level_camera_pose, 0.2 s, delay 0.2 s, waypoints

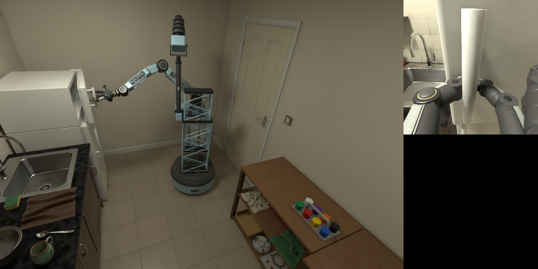R -947 751 1699, -91 21 -37, -38 1 93, 0, tips 0 -12 175, 30 108 170, 0 3 176, -30 109 169. Base. Camera 1261, 4 53 85, 100 -7 0
R263688675409521463462501593000t500500500i500500500m500500500r500500500 B500500500

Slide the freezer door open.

R286688695409520464463501593000t500536477i500500499m500454462r500491505
